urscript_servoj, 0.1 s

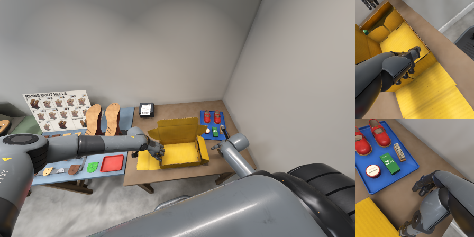R joints -32 25 -6 119 8 -69 101, 355 -364 108, 24 46 -86, 15 -89 -43, 77, tips 17 0 124, 28 93 125, 6 93 125, -17 93 121. L joints 67 36 -106 92 84 -33 -34, 442 45 70, 4 27 -96, 20 94 27, 0, tips 67 -95 79, 27 -81 105, 6 -85 111, -16 -79 106. Torso joints 837. Base. Head -17 52. Camera 118 -24 805, 59 -18 -78, -30 -95 0
servoj([-0.5504, 0.4392, -0.1070, 2.0683, 0.1364, -1.2019, 1.7555]) # right
rq_move(50) # right
set_thumb([0.017, 0.000, 0.124]) # right
set_index([0.028, 0.093, 0.125]) # right
set_middle([0.006, 0.093, 0.125]) # right
set_ring([-0.017, 0.093, 0.121]) # right
servoj([1.1617, 0.6323, -1.8527, 1.6140, 1.4742, -0.5839, -0.5933]) # left
rq_move(255) # left
set_thumb([0.067, -0.095, 0.079]) # left
set_index([0.027, -0.081, 0.105]) # left
set_middle([0.006, -0.085, 0.111]) # left
set_ring([-0.016, -0.079, 0.106]) # left
set_torso([0.837])
set_base([0.000, 0.000, 0.0000])
set_head([-0.3014, 0.9017])

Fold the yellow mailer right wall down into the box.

servoj([-0.5406, 0.3947, -0.1351, 1.9974, 0.1212, -1.1200, 1.7655]) # right
rq_move(103) # right
set_thumb([0.017, 0.010, 0.124]) # right
set_index([0.027, 0.081, 0.125]) # right
set_middle([0.006, 0.081, 0.125]) # right
set_ring([-0.016, 0.081, 0.121]) # right
servoj([1.1598, 0.6147, -1.8621, 1.5942, 1.4734, -0.5993, -0.5879]) # left
set_index([0.027, -0.082, 0.105]) # left
set_middle([0.006, -0.086, 0.111]) # left
set_ring([-0.016, -0.082, 0.107]) # left
set_base([0.000, 0.000, 0.0005])
set_head([-0.2984, 0.9003])
